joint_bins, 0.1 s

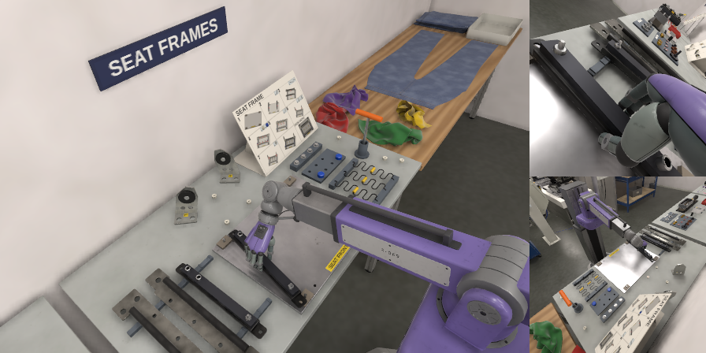R joints 4 77 116 39 -89 -103, 591 81 40, -7 5 -100, -9 99 6, 33, tips 20 26 121, 19 75 123, 4 71 123, -12 67 119, -27 68 108. Torso joints 716. Base. Camera 163 560 999, 48 -56 -68, -79 -62 -4

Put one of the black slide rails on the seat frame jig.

127 128 130 127 126 126 47 128 128 128 128 128 128 128 127 128 128 128 128 128 126 128 128 128 128 128
